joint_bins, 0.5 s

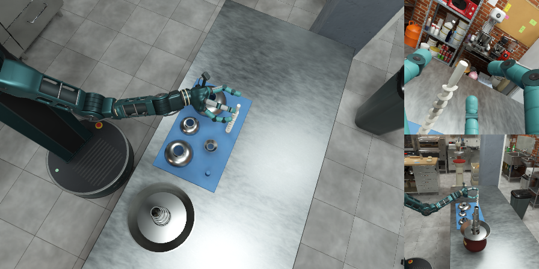R joints -33 37 74 49 -30 46, 697 397 1157, 97 26 0, 26 -97 -1, 76, tips 0 -66 153, 29 17 152, -35 20 152. Torso joints 712. Base. Camera 802 -28 2019, -15 31 -94, 82 58 6

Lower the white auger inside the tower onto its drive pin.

127 135 115 135 133 120 131 128 128 128 128 128 128 128 128 128 128 128 128 128
